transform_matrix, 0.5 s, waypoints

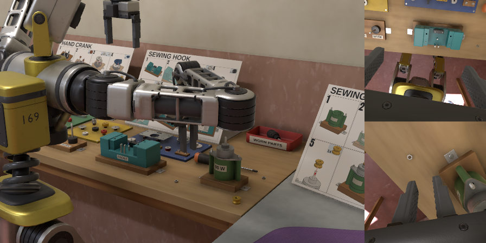R 320 -235 109, 0 0 -100, 97 -25 0, 22. L 346 52 367, 0 0 -100, 0 -100 0, 110. Base. Camera -667 -1100 608, 71 64 -31, 67 -74 0
right matrix: 0.248 0.969 0.003 0.320 0.969 -0.248 -0.004 -0.235 -0.003 0.004 -1.000 0.109; gripper: 0.022
left matrix: 1.000 0.002 0.001 0.346 0.002 -1.000 -0.001 0.052 0.001 0.001 -1.000 0.367; gripper: 0.110
base: 0.000 0.000 0.000

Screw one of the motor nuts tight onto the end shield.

right matrix: -0.532 0.847 0.006 0.299 0.847 0.532 -0.004 -0.209 -0.007 0.002 -1.000 0.030
